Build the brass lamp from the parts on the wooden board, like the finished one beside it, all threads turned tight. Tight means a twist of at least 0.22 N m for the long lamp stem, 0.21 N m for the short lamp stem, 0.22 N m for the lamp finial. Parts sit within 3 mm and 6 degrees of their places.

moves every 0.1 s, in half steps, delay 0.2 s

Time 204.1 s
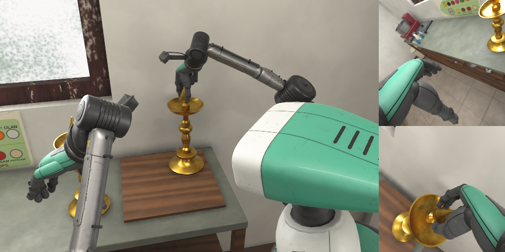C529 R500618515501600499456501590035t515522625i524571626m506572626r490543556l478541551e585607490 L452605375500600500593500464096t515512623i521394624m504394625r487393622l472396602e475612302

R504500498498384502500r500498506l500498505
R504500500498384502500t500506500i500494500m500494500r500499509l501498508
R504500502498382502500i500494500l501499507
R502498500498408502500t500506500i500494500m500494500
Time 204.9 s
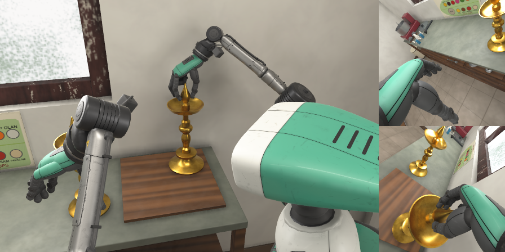C529 R500618514500600500403500477030t515523625i524568625m506569626r490540566l479539560e587614492 L451606375501600500593499464096t515512623i521394624m504394625r487393622l472396602e475612302

Rr500500497l501501497
R500500500500504500500i499489497m500488496r500500497
R500500500500526498500t501523493r500500497l500500498
R498500500500548498500i498489497r500500497l500500498
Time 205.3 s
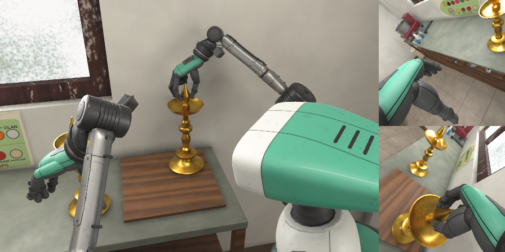C529 R501618514500600500402500478027t516526624i524567625m506568625r490540562l479540556e587614492 L451606375501600500593500464096t515512623i521394624m504394625r487393622l472396602e475612302

R498502500500562500500
R498502500500564500500r500501497l500501498
R498500500502564500500
R498500502502564498500e508496497
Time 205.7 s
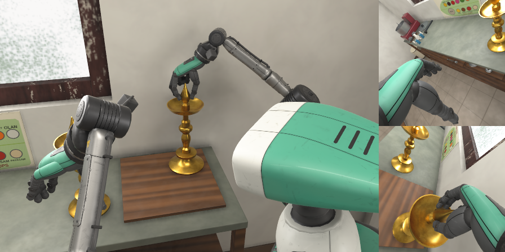C529 R500618514500600500401500516027t514526624i524566625m506568625r490540559l479540553e591616492 L451605375500600500593500464096t515512623i521394624m504394625r487393622l472396602e475612302

R498500502500564500500r500501498l500501499
R500500502500564500500
R500500502500564500500
R500500502500566498500r499502499l500501499
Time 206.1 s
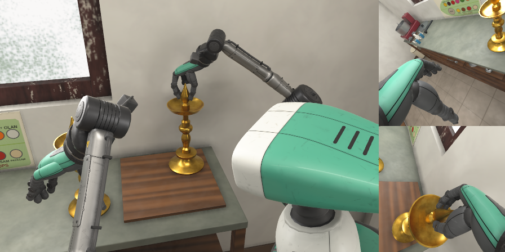C529 R500618514500600500415500553027t515526624i524566625m506568626r490541557l478541552e592616492 L451606375501600500593499464096t515512623i521394624m504394625r487393622l472396602e475612302

R500500502500566498500
R500500502500564500500e473470494
R500500502500564500500
R502500502500564500500
